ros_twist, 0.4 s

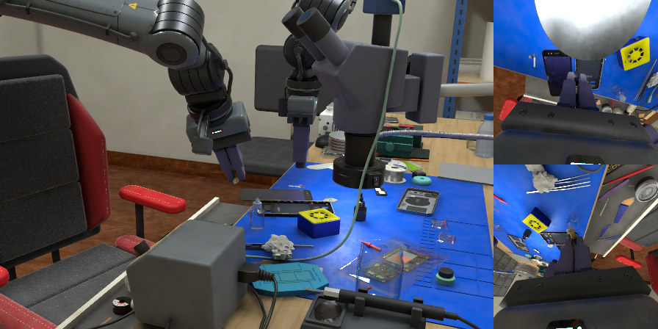R 369 -159 871, -2 48 -88, -79 -55 -28, 7. L 370 47 857, 0 0 -100, 45 -89 0, 9. Base. Camera 946 -873 1160, -59 76 -29, 79 62 2

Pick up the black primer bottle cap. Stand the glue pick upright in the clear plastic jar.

right_twist: {linear: {x: 0.192, y: -0.061, z: 0.113}, angular: {x: -0.20, y: -0.96, z: 0.67}}
right_gripper: {position: 0.000}
left_twist: {linear: {x: -0.052, y: 0.189, z: 0.112}, angular: {x: 0.02, y: -0.03, z: 1.66}}
left_gripper: {position: 0.000}
cmd_vel: {linear: {x: 0.000, y: 0.000}, angular: {z: 0.000}}
